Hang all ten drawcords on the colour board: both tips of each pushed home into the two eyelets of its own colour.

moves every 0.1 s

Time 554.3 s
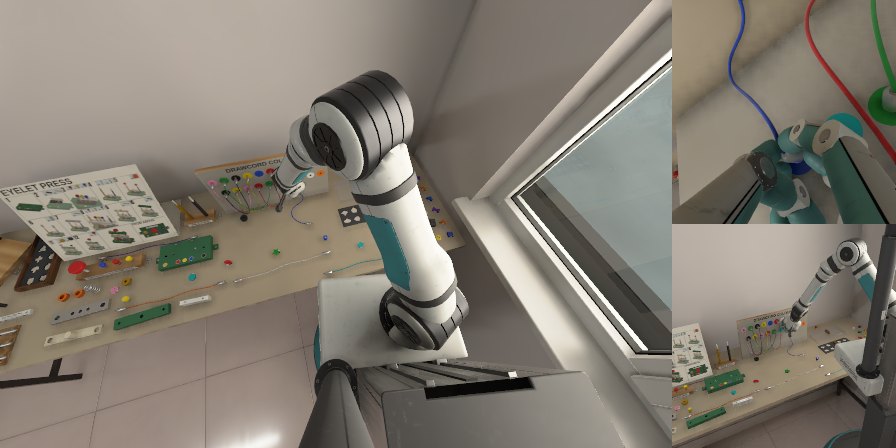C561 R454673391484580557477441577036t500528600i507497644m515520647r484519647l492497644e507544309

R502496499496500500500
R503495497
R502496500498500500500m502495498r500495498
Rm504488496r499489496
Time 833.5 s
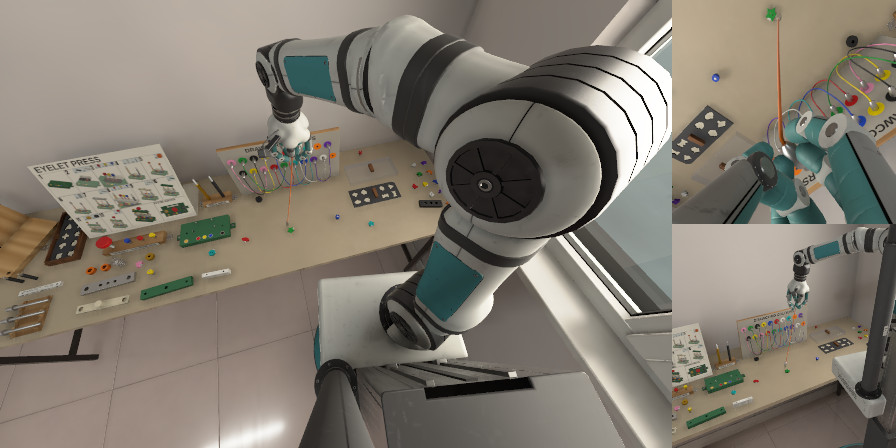C561 R470614370490598514484484597025t500528600i515495647m511513646r490513646l484495646e535526280

R542506529497501494500
R533505524499501495500
R524505519500500496500
R518506517
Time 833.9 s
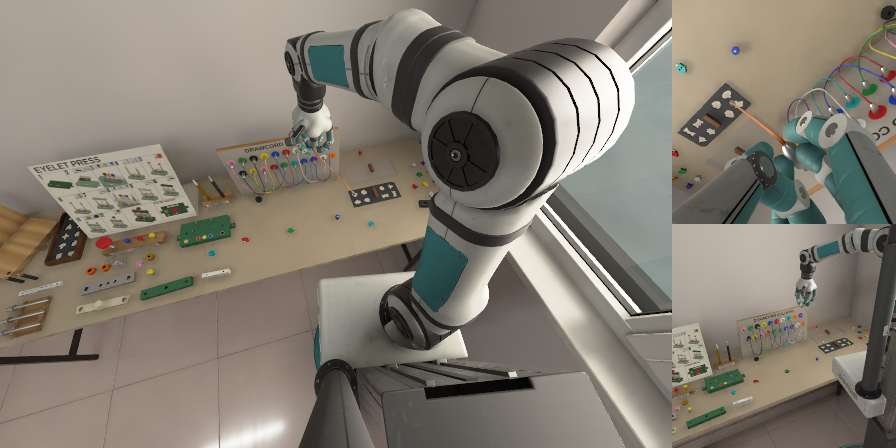C561 R483617380496599512484487598025t500528600i515495647m511513646r490513646l484495646e534527286

R515508517501498498500
R512510518502497499500
R510511518502496499500
R508513518502495500500
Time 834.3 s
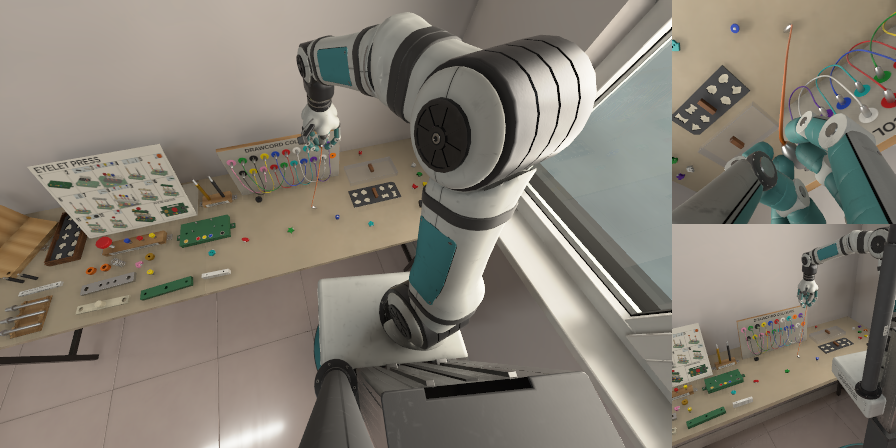C561 R488622389497599514479486597025t500528600i515495647m511513646r490513646l484495646e532529292

R507513518503495500500
R507512519503496500500
R508511521501496501500
R510510526500497501500
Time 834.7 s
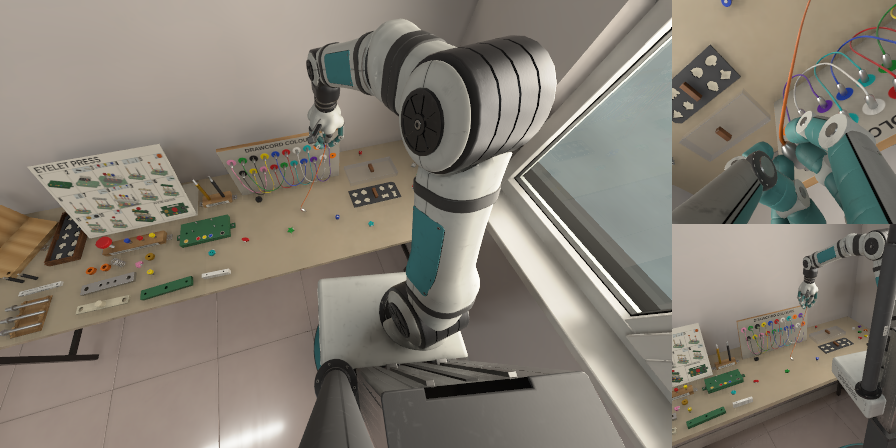C561 R491628399495599515473484595025t500528600i515495647m511513646r490513646l484495646e531532299

R513510532499498500500
R515508536498499499500
R516506537497501499500
R514503531497501499500
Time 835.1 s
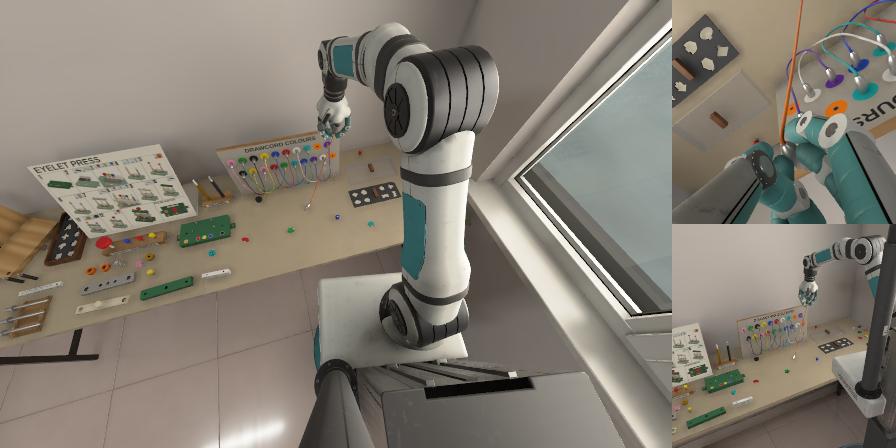C561 R496632414496599511472488595025t500528600i515495647m511513646r490513646l484495646e529539312

R511502521498501499500
R506500510
hold
hold
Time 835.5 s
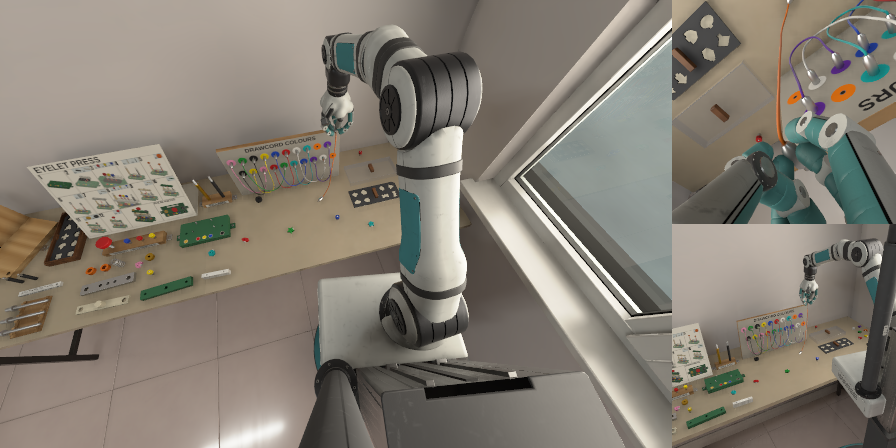C561 R498632418497599510473490596025t500528600i515495647m511513646r490513646l484495646e529543318

hold
hold
hold
hold
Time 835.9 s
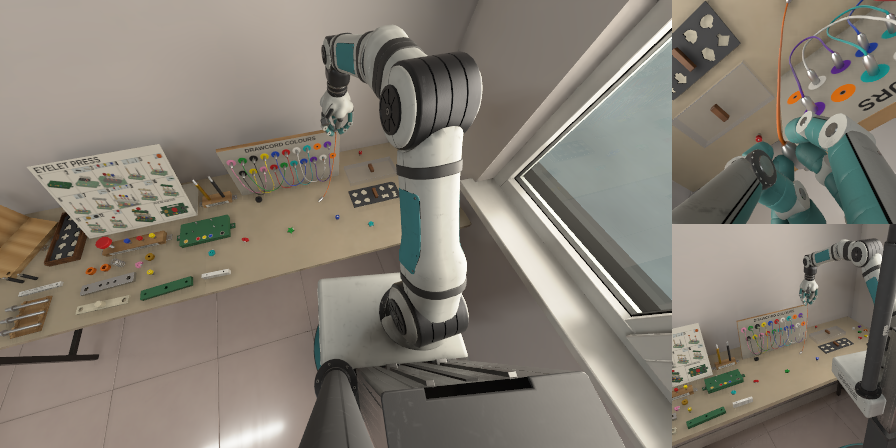C561 R498632418497599510473490596025t500528600i515495647m511513646r490513646l484495646e529543318

hold
R498501508498500500500
R496503518496500499500
R495508521496500499500
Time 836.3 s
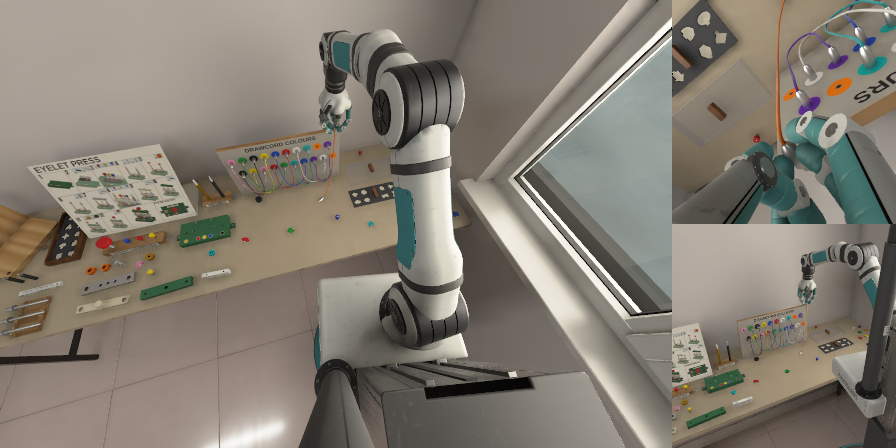C561 R497633424498600506473494596025t500528600i515495647m511513646r490513646l484495646e527547323

R496510518497500499500
R498510509
R500508502
R501504499500500500500
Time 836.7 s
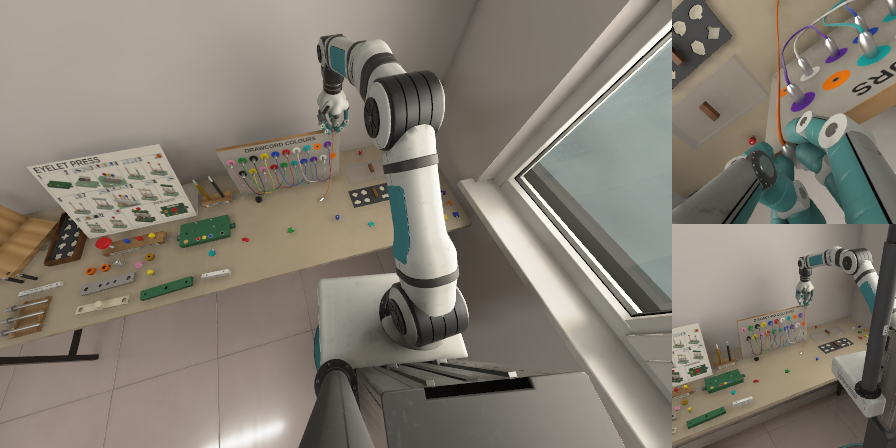C561 R495638427499600504473496596025t500528600i515495647m511513646r490513646l484495646e526553329

hold
hold
hold
hold
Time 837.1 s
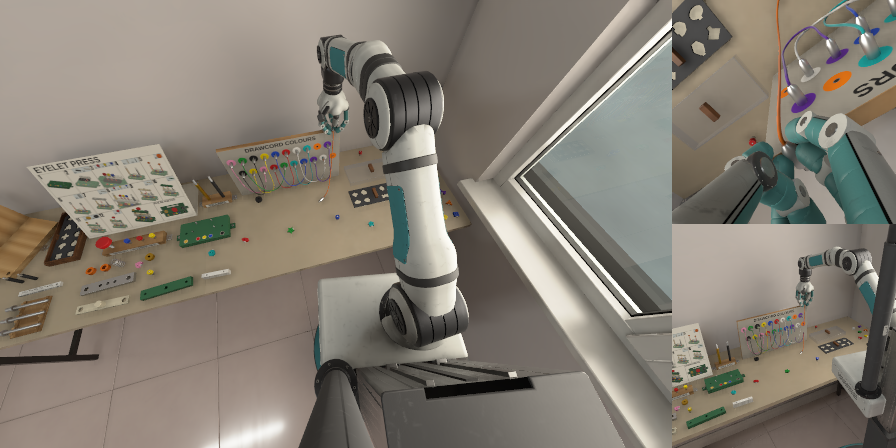C561 R495638427499600504473496596025t500528600i515495647m511513646r490513646l484495646e525554330

hold
Rm506508500r494508500
hold
Rm506508499r494508499
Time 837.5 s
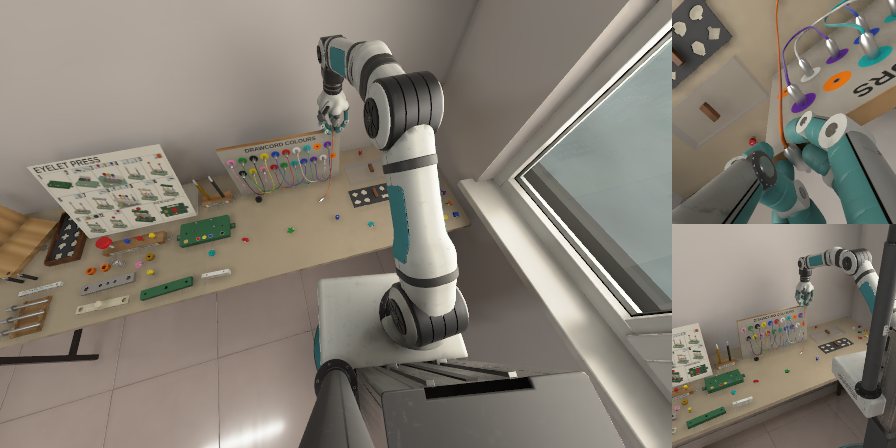C561 R495638427499600504473496596035t500528600i515495647m515519646r486519645l484495646e525554330

Rm505506500r494508500
Rm501502501r498503501
Rm499500501r500500502
Rr502498501
